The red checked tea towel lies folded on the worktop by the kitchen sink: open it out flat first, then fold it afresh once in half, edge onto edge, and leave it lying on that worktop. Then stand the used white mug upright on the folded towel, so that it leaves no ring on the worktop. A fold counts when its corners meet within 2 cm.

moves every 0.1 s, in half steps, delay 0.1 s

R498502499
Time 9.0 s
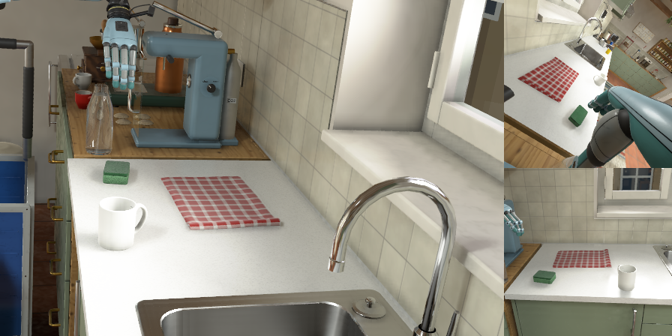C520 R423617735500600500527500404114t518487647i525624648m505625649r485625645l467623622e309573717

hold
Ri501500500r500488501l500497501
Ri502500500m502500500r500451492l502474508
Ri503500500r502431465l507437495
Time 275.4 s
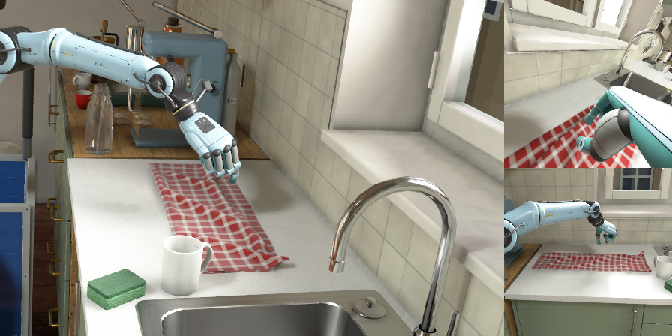C520 R499646642525594523572498431014t518533648i518578649m507551588r488548579l475546571e356595685

R481496582488454509500
R483498583488454504500
R486500586486454503500
R486502586487454502500
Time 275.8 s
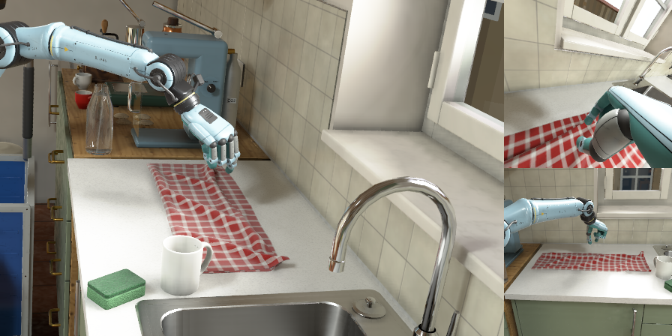C520 R496645655514597521588497452014t518533648i518578649m507551588r488548579l475546571e353593689

R486504586487452502500
R488504587487452502500
R486502584487454502500
R488504587486454503500
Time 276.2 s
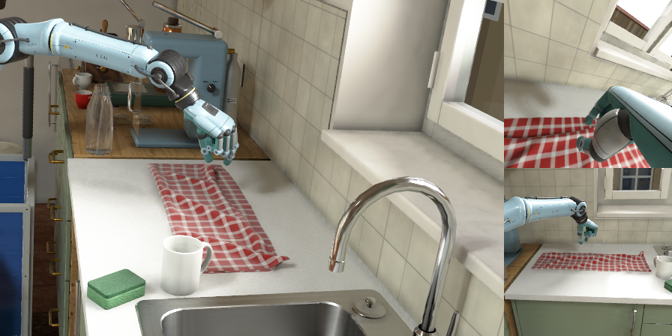C520 R494645671508599515598495480014t518533648i518578649m507551588r488548579l475546571e351591693

R488506587488454504500
R488504587488454504500
R488504587489454502500
R488504585487454502500
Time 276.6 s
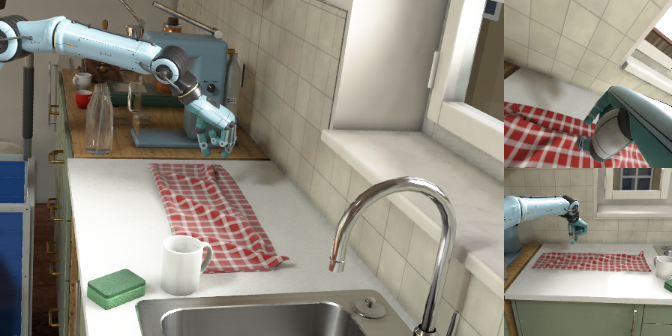C520 R492646683503600509600497503014t518533648i518578649m507551588r488548579l475546571e351590696

R489506588487454502500
R493508585489454502500
R495512585490454503500
R500516583492452504500
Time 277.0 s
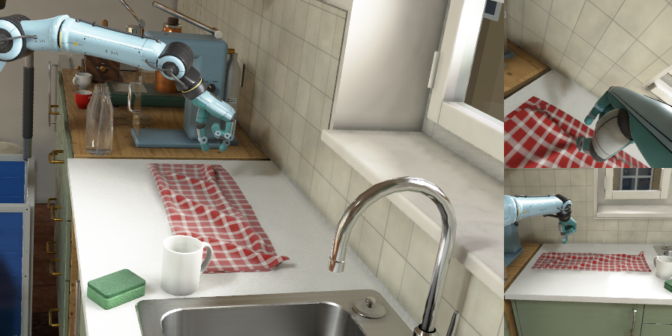C520 R491647697501600502596499528014t518533648i518578649m507551588r488548579l475546571e351590700

R505518585494452504500
R510520584496452505500
R512522585498452506500
R514524584498452506500
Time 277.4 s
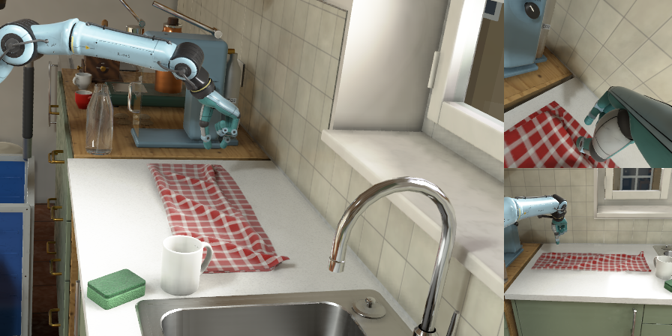C520 R492650711498600498585503553014t518533648i518578649m507551588r488548579l475546571e357593703

R515524582498454506500
R514522573498458506500
R510518559499466504500i501500500
R505510538499478502500
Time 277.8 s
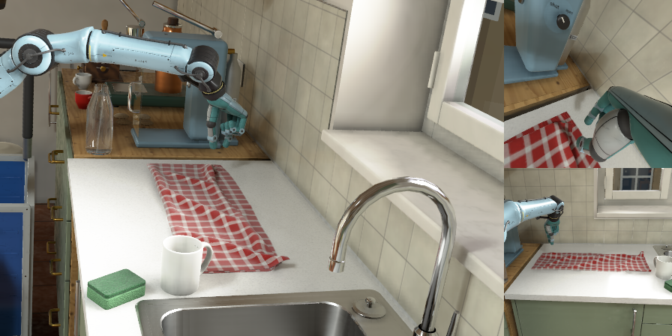C520 R495654725496600495567507574014t518533648i519578649m507551588r488548579l475546571e368600706

hold
R498504506
Ri499500500
hold
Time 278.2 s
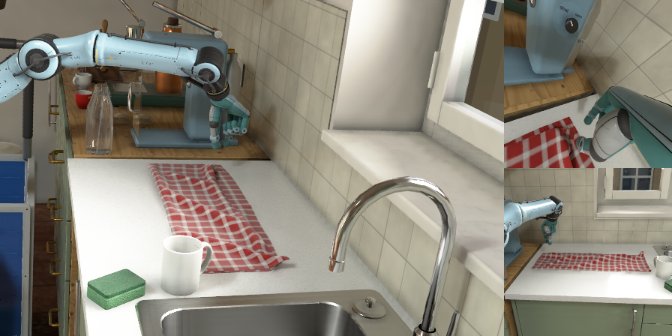C520 R495654727496600494563507577014t518533648i519578649m507551588r488548579l475546571e370602707

Ri499500500
R496502499501494498500
R497504497501484496500
R497508497501472492500
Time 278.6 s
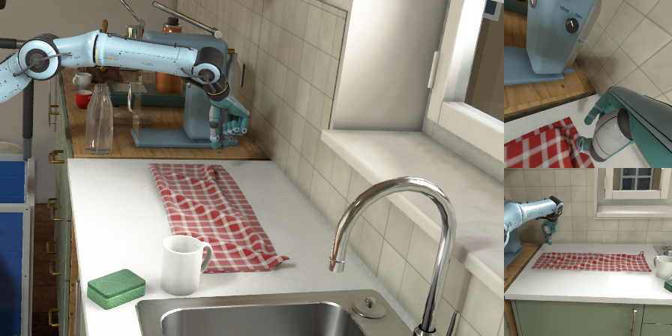C520 R495655727496600495562507578014t518533648i518578649m507551588r488548579l475546571e370602707

R499512496502462488500
R498514495501458485500
R498514493503456486500
R498514493503456486500
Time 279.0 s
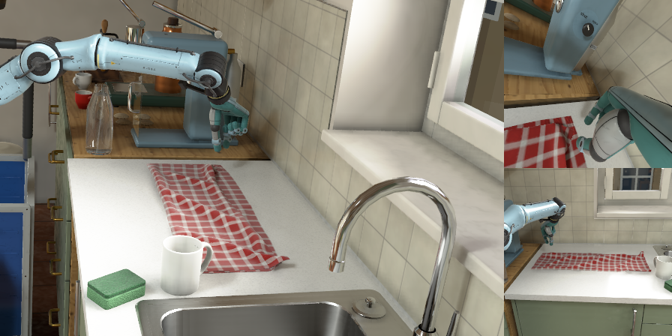C520 R496656727504600495545503589014t518533648i518578649m507551588r488548579l475546571e372603706

R498514493503454486500
R498514495503454486500
R498514495503454486500
R498514493503456486500
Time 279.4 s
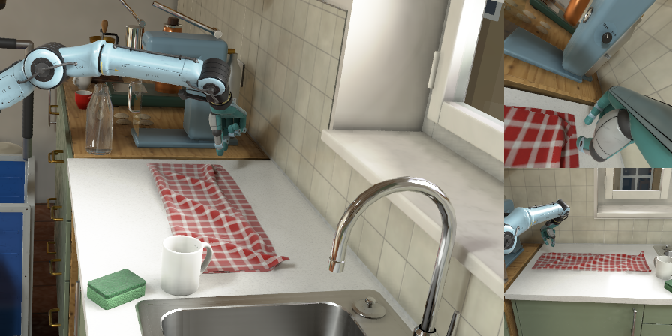C520 R497658726514599499518498598014t518533648i518578649m507551588r488548579l475546571e376607703

R498514493503456486500
R499514491501456485500
R498516493501454485500
R498514493501454485500
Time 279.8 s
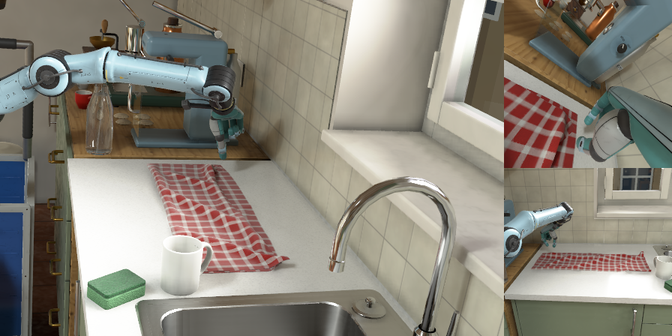C520 R497660725522597505493497600014t518533648i518578649m507551588r488548579l475546571e380612702

R498514493503454486500
R498514493503456486500
R498514493503456486500
R498520495502462488500
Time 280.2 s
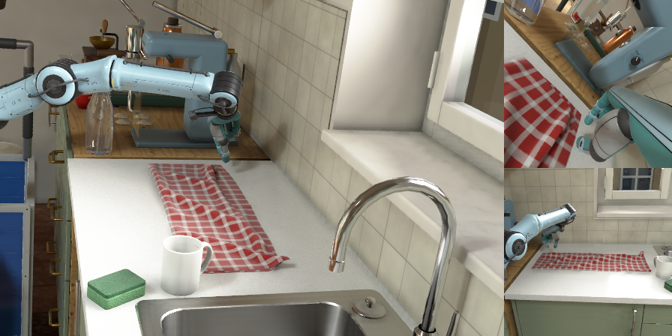C520 R498662724527596511470497595014t518533648i518578649m507551588r488548579l475546571e384616700

R498528495501472492500
R498538495502482494500
R497542497501492498500
R494542498
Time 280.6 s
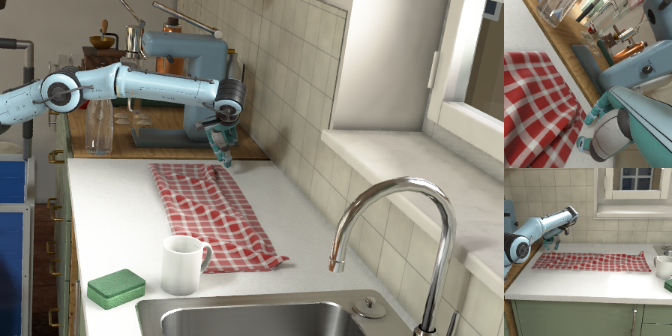C520 R498667724530594517455498589014t518533648i518578649m507551588r488548579l475546571e388620699

R494536500
R494524500
hold
hold
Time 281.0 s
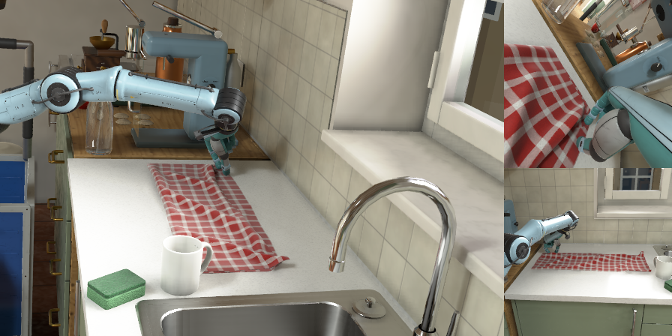C520 R498672724530594517455498589014t518533648i518578649m507551588r488548579l475546571e387620700

hold
R497504501500502500500t500495500i499505500
R496504505500504500500t500490500i499509500
R495502507500506500500t500486500i499514500
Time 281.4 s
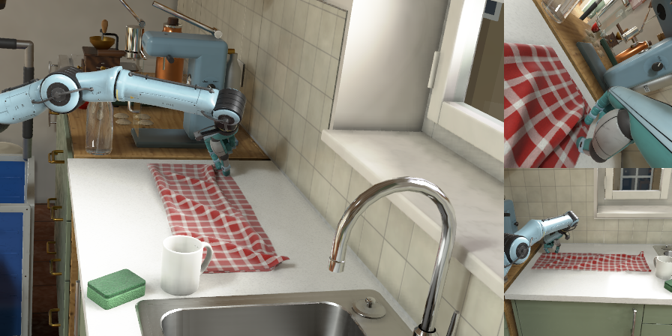C520 R498672724530594517456498590019t518530647i518582649m507551588r488548579l475546571e387620700

R495502509500508500500t500483500i499517500
R497502509498508499500t501481500i500518499
R497502509499508497500t501481499i500516498
R497502509501508498500t501486499i500503500
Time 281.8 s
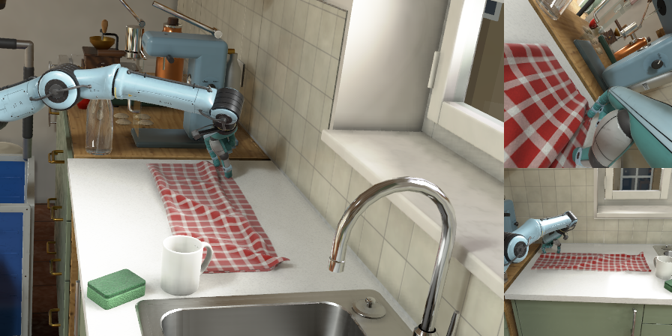C520 R498672725530594515460499591052t518508647i518604648m507551588r488548579l475546571e385618701

R495502507501508498500t501493499i500496501
R495500507500508500500t500509501i501489501m500500499r500500499l500500499
R495500507500506500500t501526500i502478499m501500497r500500497l500500497
R497502508500506500500t502539496i503467495m501500496r500500496
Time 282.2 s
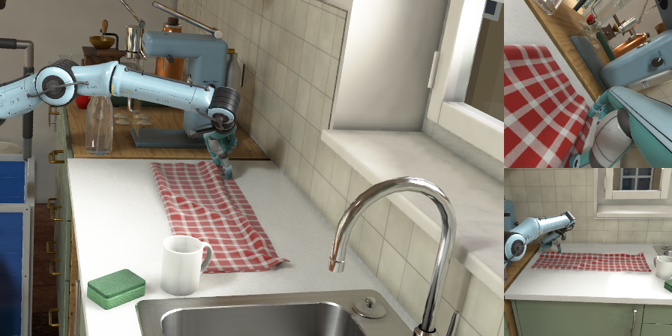C520 R498672726531594514463499593049t518507647i518597649m507551588r488548578l475546570e383616701

R497502509500508500500t503535494i503471494m500500496r500500496l501501497
R497502509500508500500t501520496i501485496m500500496r500500497l501501497
R495500509500508500500t499503501i499499501m500500496r500500497l501501497
R495500507500508500500t499495503i499505503m500500496r500500497l500501497
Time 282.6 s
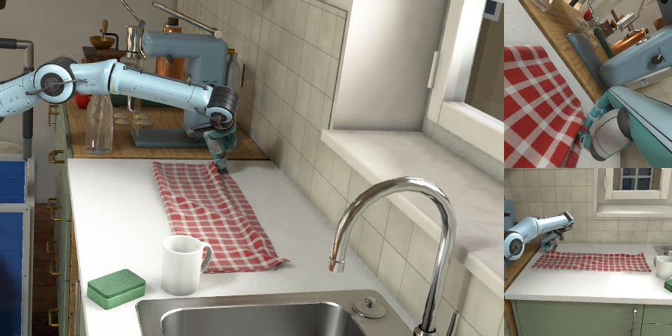C520 R497672728532594512467499595000t519544644i520567644m508552581r488548573l475547566e382615702

R495502507t499494503i499505503m500500496r500501497l500500497
R496500505501506498500i499504502m500500496r500501497l500500497
Rt500497501m500501498l500501498
Rt500498501i499502501m500501501r499502499l500501500
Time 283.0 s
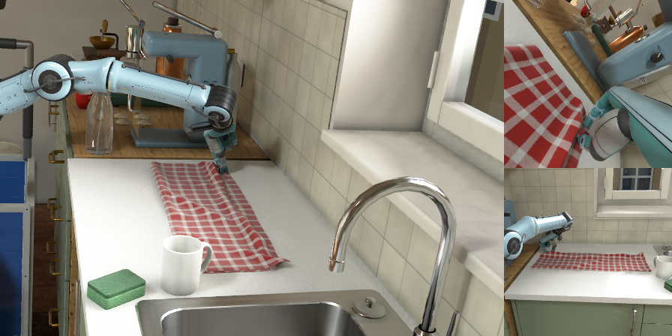C520 R497672729532594511470499596005t518539646i519571647m508552577r489549569l475548562e380614703

R497502501500500500500t500498501i499502501m500500503r499501502l500500502
Rt500498501i499503501m500500504r500500503l500499503
Rm500500504r500499504l501499503
Rm500500504r500499503l501499503
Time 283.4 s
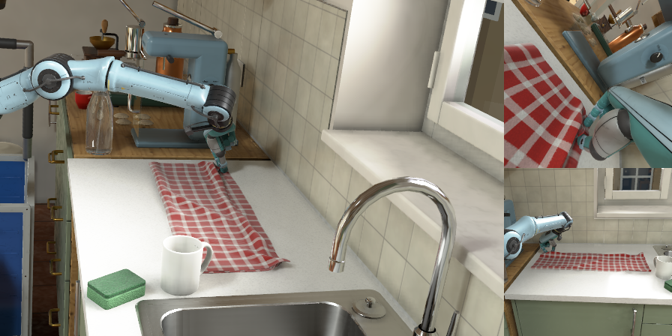C520 R497672729532594511471499596008t518537647i518574648m508552581r488549572l474548565e380613703

Rt500498501m500500504r500499503l501499503
R497502503494500498500
R497502509485500495500m499500502r500500502
R497500514483500494500t500498500i500500501l500500501
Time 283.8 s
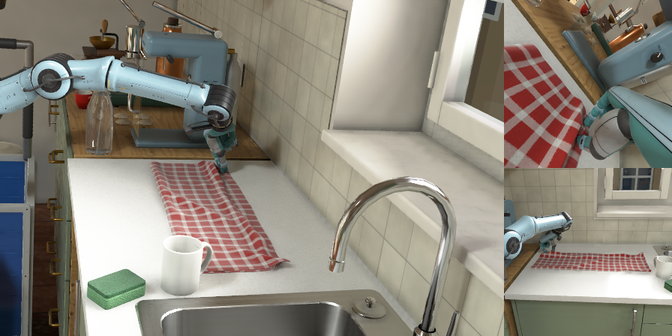C520 R497672729533594509471502596009t518536648i518574648m508552585r488548575l475547568e379612704

R498500518487500495500m500500502
R500502517t500498500i499505501m500500503r500500503l500500502
R500504517t500495500i499510501
R500504517t500492500i499516500m500500502l500500502
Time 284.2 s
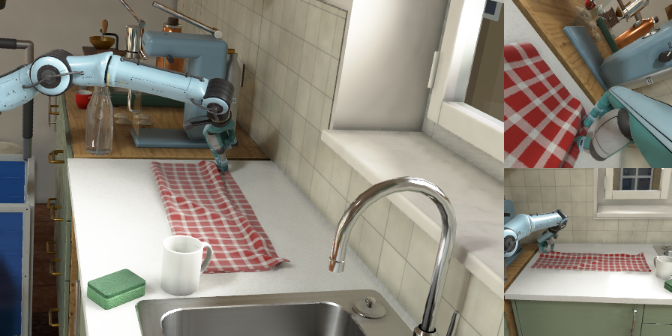C520 R497672732535594503471508595012t518533648i518575649m507552588r488548578l474546570e378611706

R500504519t500490500i500520500
R499504515t500489500i500522500
R498504510t500489500i500522499
Rt500489500i501520499
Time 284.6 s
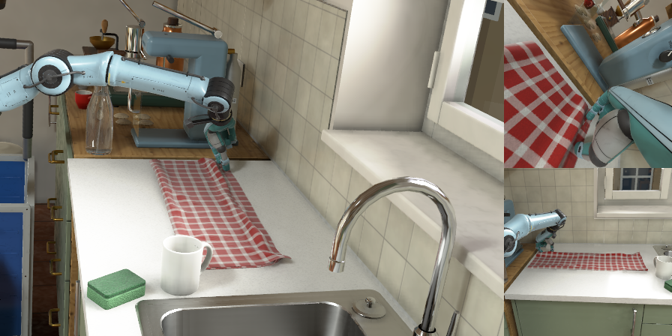C520 R498672734535594503471507595037t518520648i518598648m508551588r488548579l474546571e379611707

Rt500491500i501516499l501500500
Rt500495500
Ri501503500
Ri501499501
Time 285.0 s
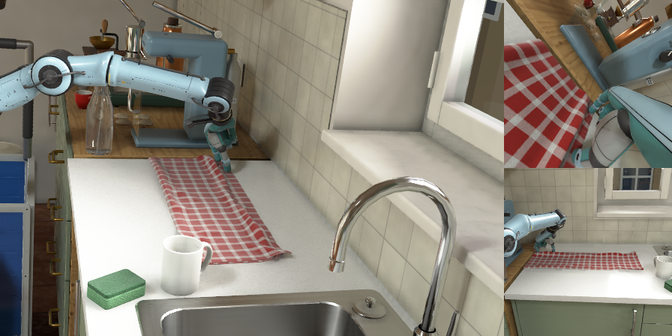C520 R498672734535594504471507595052t518512648i518611647m508551588r488548579l475546571e379611707

R498500499t500503500i501496502
R498484499t500506500i500490502
R499464497t500509500i500486501
R499452497497506501500t500510500i500487500
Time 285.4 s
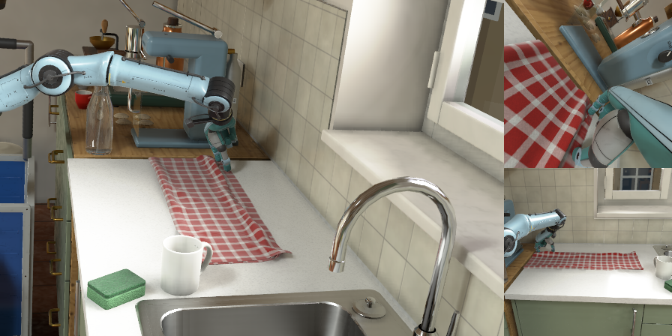C520 R498671734535594504471507595044t518516648i518604649m508551588r488548579l475546571e379611707

R496450501499516504500t500509500i500489500
R497460503501528509500t500508500i500490500
R497466503500536511500t500508500i500489500
R497468503502542513500t500502500i500490500
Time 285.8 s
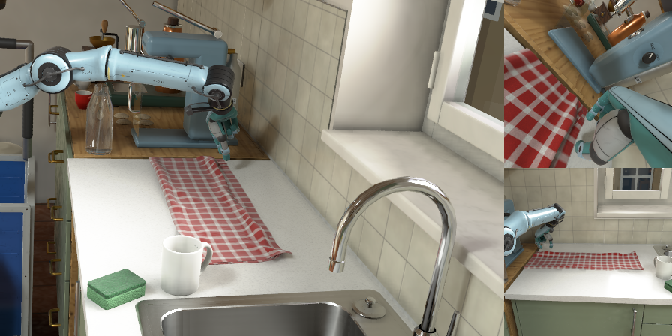C520 R498663734531595499483507598023t518528648i518587649m508551588r488548579l475546571e377609708

R497472503502544513500t500502500i500495500
R498472506502546513500t500499500
R498472506501544515500t501508498i501492498m500500499r500500499l500500499
R498472506501544515500t500501500i500499500m500501500r500499500l500500499
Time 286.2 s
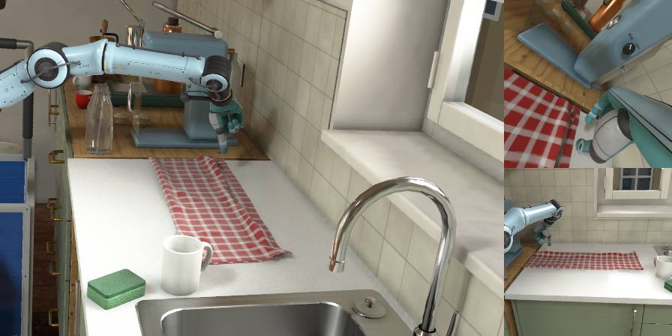C520 R497659735524597494504506600019t518530648i518582649m508551588r488548579l475546571e375607708

R499472504502544513500t500502500i500498500
R497476503500540511500t501510498i501490498m500500498r500500498l500500498
R497482503501532509500t500500501i500499500m499500500r500501500l500500501
R497488501500520506500i499503501m500500501r500500501
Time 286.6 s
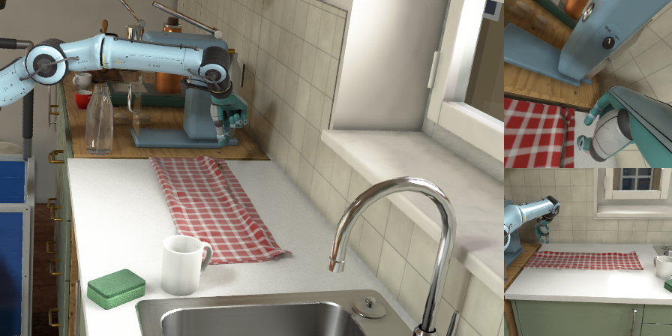C520 R497654735513599489529507595007t519538647i519573648m507552587r488548577l474546569e374605710

Rt499494501r500500501
hold
hold
hold
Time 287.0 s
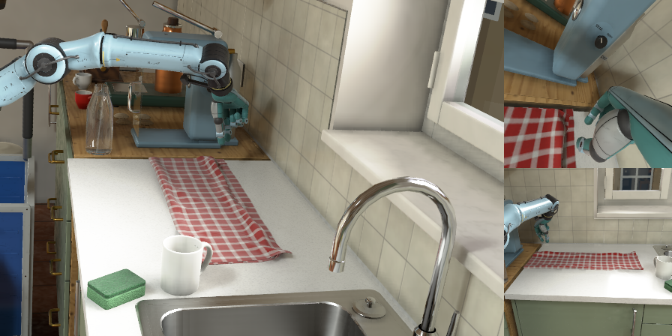C520 R497653735511599489533507594016t518532648i518579649m508552588r488548579l474546571e374605710

hold
Rt505502501i500504500m500500501
Rt532515497i499522501m499502520r500499506l501500501
Rt555539483i501560490m496532553r498511541l500500517
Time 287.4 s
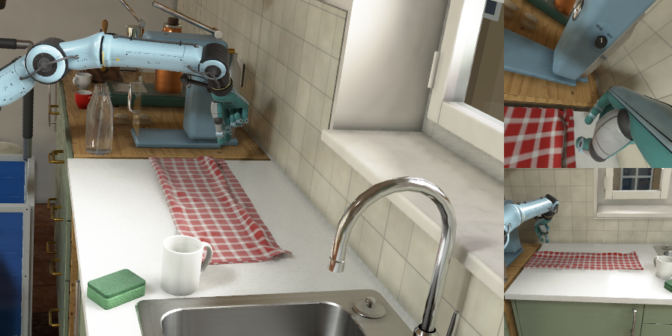C520 R497653735511599489533507594016t522533648i518582649m508552590r488548579l474546571e374605710

Rt553559463i509573475m494594551r492561563l491526548
Rt523567450i514561467m499624506r491614534l479576543
Rt491555456i511532476m502590477r494602497l478596506
Rt486529476i506512489l486567481
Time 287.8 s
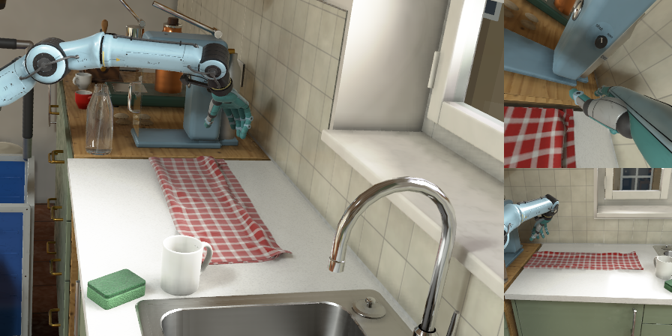C520 R497653735511599489533507594041t579612596i530667619m504673630r479652634l455619621e374605710

Rt492508495i500498502m501506495r500513491l497524484
Rt500490508i493472523m499480514r500492506l499503497
Rt493474515i488434535m499416523r503445520l501481513
Rt480459513i492405525m501382483r507397494l512431515
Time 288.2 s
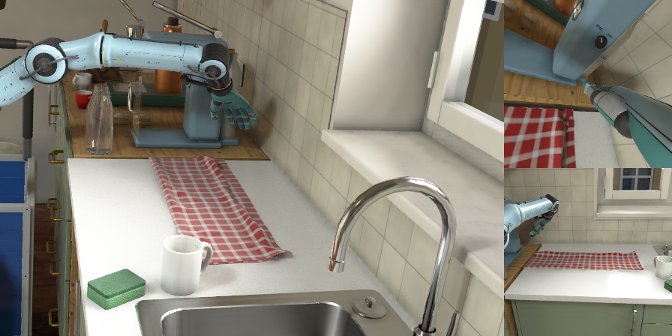C520 R497653735511599489533507594014t568610600i523638642m504645645r480644637l452637609e374605710

Rt465450500i497422507m503407450r508403449l520409479
R496500501t467458494i501460497m502461450r504447442l516433452
Rt478474495i500490498m501493478l511477457
Rt490492495i499501500m501498492r501498491l504498486
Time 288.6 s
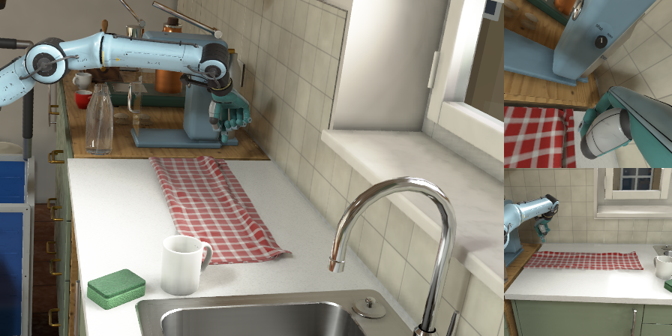C520 R497653735511599489533507594000t533559601i520563650m507552595r488547587l472546581e373605710

Rt495497496i500494498m500500495r500500494l501500495
R498502495500506500500t498499499i500495499m500500496r500501495
R500504487501516498500t499498499i500498499
R503506480503528499500t500499499i500499500
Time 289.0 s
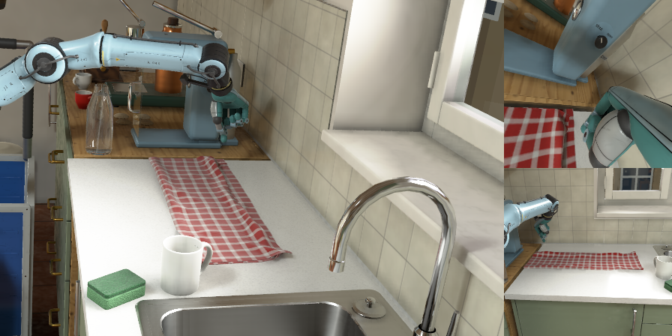C520 R497653735510599489534507594000t525553597i520558648m507552589r488547580l473546572e373604710

R506506472503538497500
R505508468505546498500
R506508466503548497500
R506506466503550497500
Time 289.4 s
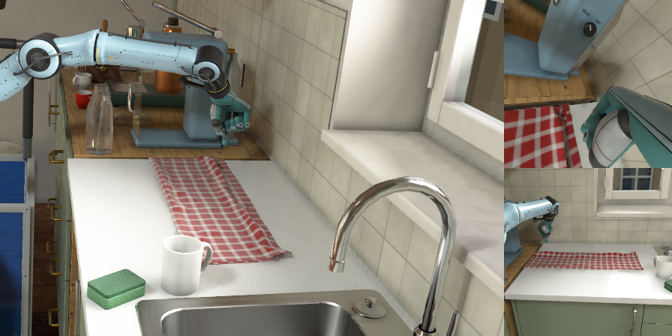C520 R498654730508599489556505583000t525552596i520557648m507552588r488547579l473546571e368601709

R508508467503550497500
R509508465503550497500
R507506464503550497500
R507506464503550497500
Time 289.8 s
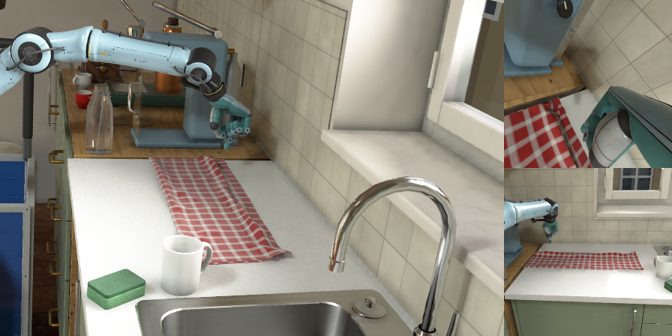C520 R500656724506599489577503564000t525552596i520557648m507552588r488547579l473546571e364598709

R507506464503550497500
R507506464503548497500
R506508466503548497500
R506506466503550497500
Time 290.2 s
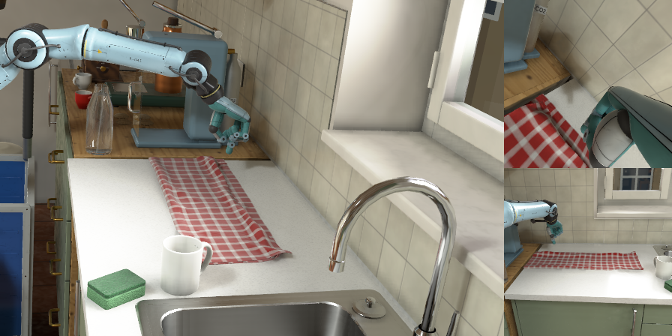C520 R501657719504599490592501540000t525552596i520557648m507552588r488547579l473546571e361596709

R506508466503550497500
R509508465503550499500
R509508465503550499500
R509506465503550499500
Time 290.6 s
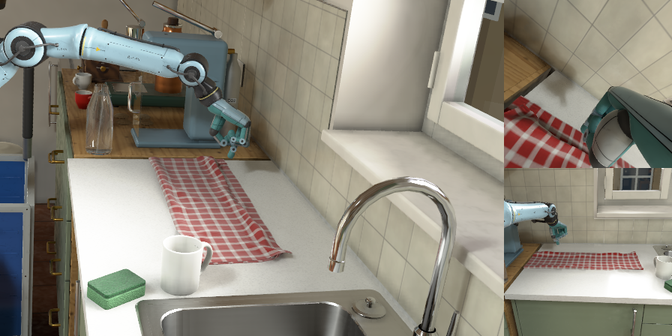C520 R503658713502600491599499513000t525552596i520557648m507552588r488547579l473546571e360596710

R507508464503550497500
R507508464503550497500
R507508464503550497500
R507508464503550499500
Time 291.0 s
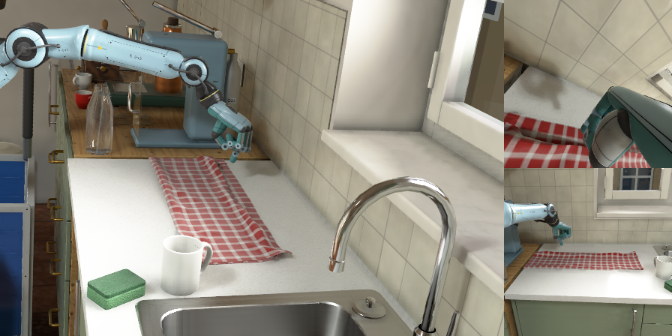C520 R504659708501600493599498488000t525552596i520557648m507552588r488547579l473546571e361596710

R507508464503550499500
R507508464503548499500
R507508464503548499500
R507508464503550499500
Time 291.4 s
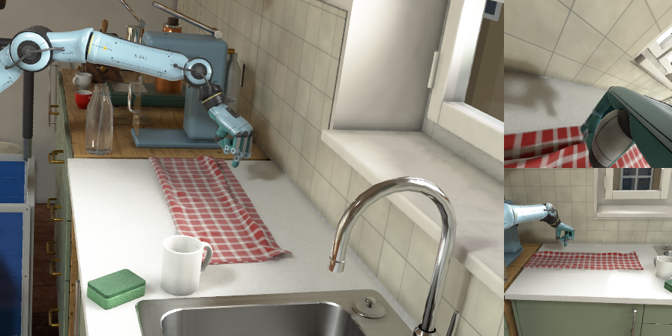C520 R506660702500600496591498458000t525552596i520557648m507552588r488547579l473546571e364599711

R509510465503550499500
R509508465503550499500
R507506464503550499500
R507508464503550499500
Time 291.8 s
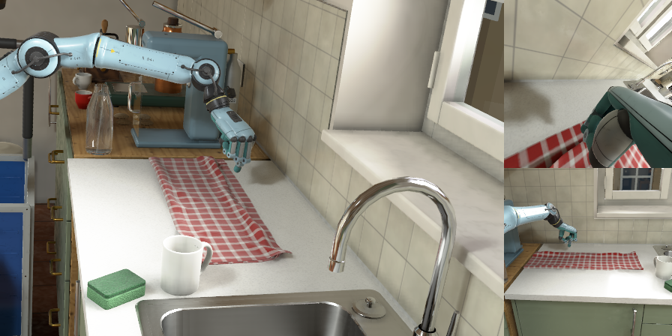C520 R508661696499600498576499435000t525552596i520557648m507552588r488547579l473546571e370603711

R507508464503550499500
R505508468503544499500
R503506474501536498500
R500504481501526498500
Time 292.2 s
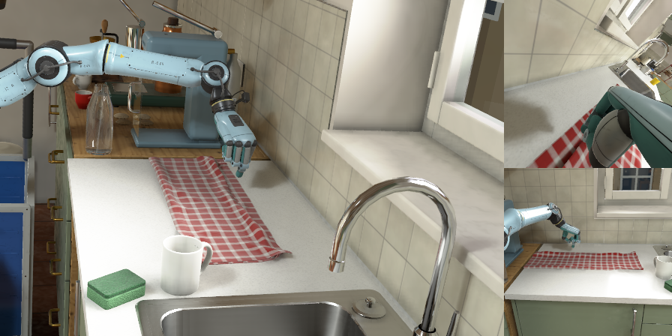C520 R509663691500600500558500419000t525552596i520557648m507552588r488547579l473546571e375607711

hold
hold
hold
hold
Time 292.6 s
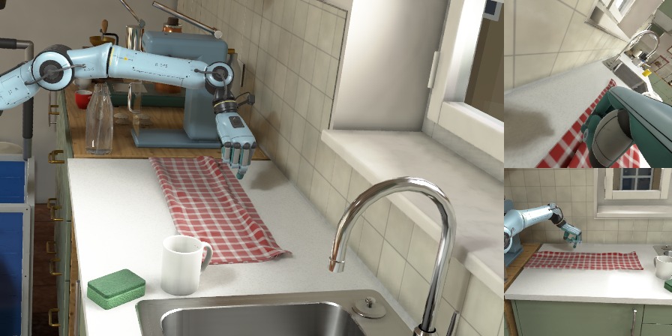C520 R509663690501600500551500414000t525552596i520557648m507552588r488547579l473546571e377609711

hold
R490502528509498503500
R483504558517494506500
R474504595529492508500
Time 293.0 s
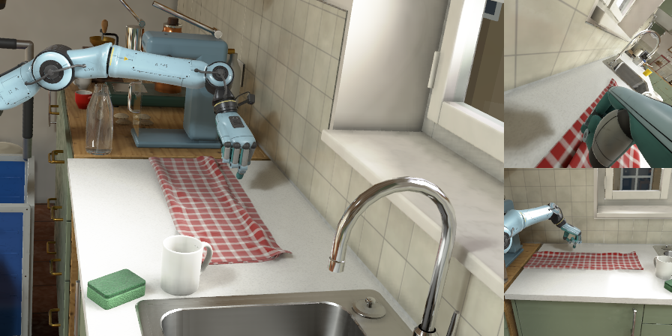C520 R508663693499600503552503414000t525552596i520557648m507552588r488547579l473546571e377609712

R468506612533490508500
R468510612535490509500
R469516597531490507500
R469528563523494506500
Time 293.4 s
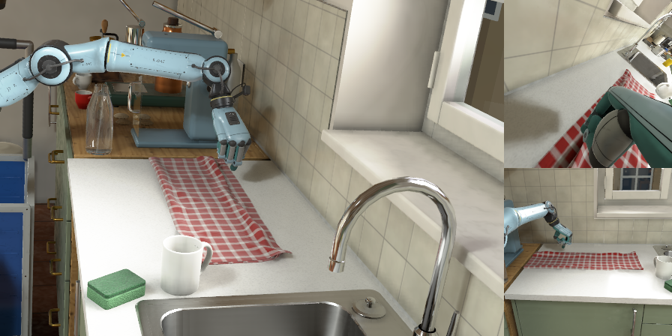C520 R504664709495598519555518419000t525552596i520557648m507552588r488547579l473546571e375607714

R468534531
R464528504
R462518493
R458506487
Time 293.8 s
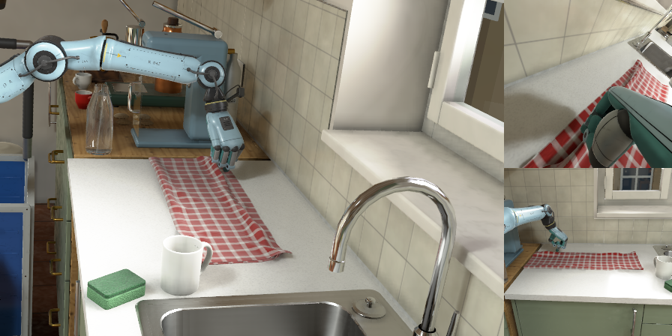C520 R499669715492596526556526421000t525552596i520557648m507552588r488547579l473546571e370603715

R458502487
R464506489
R473510492
R484518496
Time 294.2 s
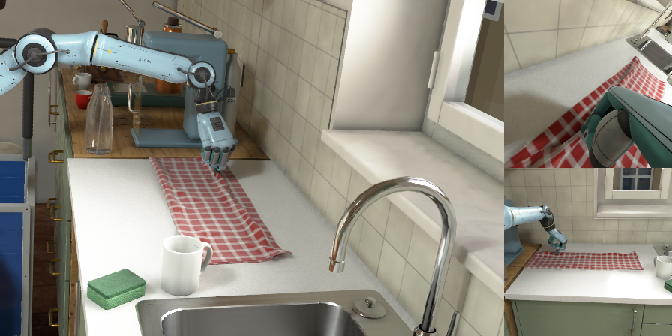C520 R493670714492596526556526421000t525552596i520557648m507552588r488547579l473546571e364599714

R494520498
hold
R498510499i500501500
hold
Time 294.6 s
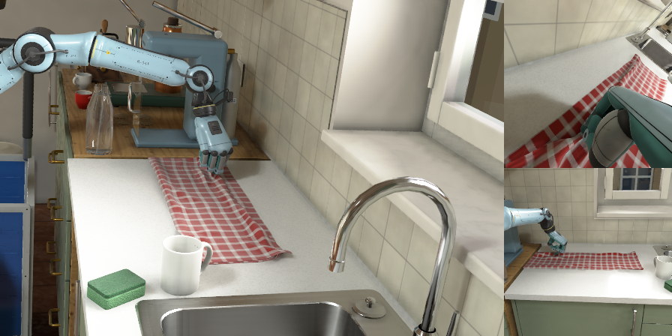C520 R492672713492596526556526421000t525552596i521556648m507552588r488547579l473546571e364599714

hold
hold
hold
hold
